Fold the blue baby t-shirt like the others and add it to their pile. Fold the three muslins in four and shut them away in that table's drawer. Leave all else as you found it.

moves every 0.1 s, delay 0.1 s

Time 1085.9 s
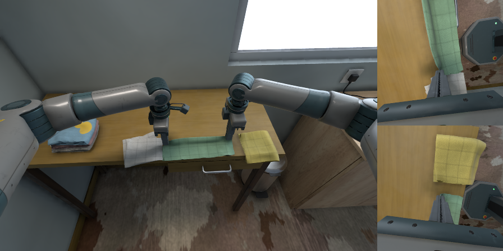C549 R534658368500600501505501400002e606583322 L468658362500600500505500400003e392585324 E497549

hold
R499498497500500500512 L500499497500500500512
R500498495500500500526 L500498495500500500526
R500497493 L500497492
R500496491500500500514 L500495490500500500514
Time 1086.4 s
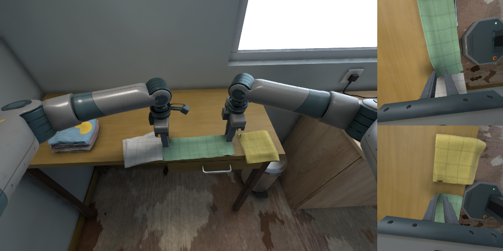C549 R534658368500600501505501400028e606583322 L468658361500600500505500400029e392585324 E497549

R500495489 L500495489
R500495488500500500514 L500495489500500500514
R500495489 L499495489
R500496490 L500496489
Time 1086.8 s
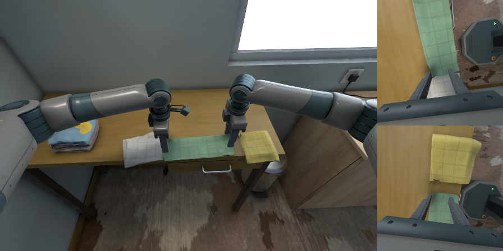C549 R534657365500600501505501400056e607583321 L468657358500600501505501400057e391585323 E497549

R500497492 L500497492
hold
hold
hold
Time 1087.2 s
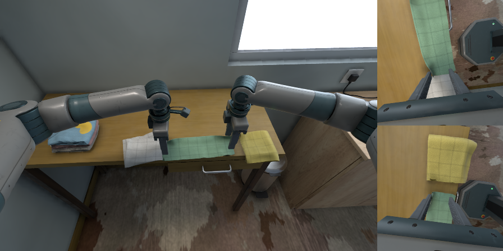C549 R534656362500600501505501400056e609583321 L468656356499600501505501400057e390585323 E497549

R500500498 L499500498
R500501498501500500497 L499501498501500500496
R500503497502500500500 L499502497502500500500
R500504497503500500497 L500504497503500500496
R500505497 L500505497503500500500
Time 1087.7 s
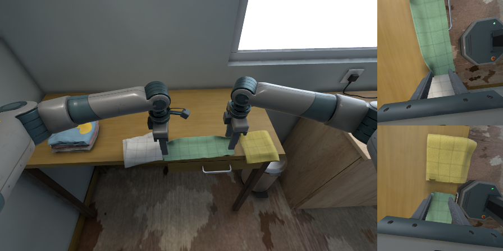C549 R534657362500600502505502400051e609583320 L468657355499600502505502400050e389586323 E497549

R500505497502500500500 L500505497503500500500
R499506497502500500500 L500505497503500500500
R499506498 L500506497502500500497
R499507498 L499507498
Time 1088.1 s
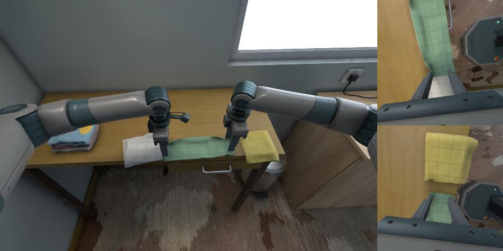C549 R534659361500600505505505400051e610585319 L468659354499600505505505400047e389587322 E497549

R500507498500500500497 L499508498
R500506498 L499508498
R500504499500500500505 L500506498
R500503499 L500503498500500500497
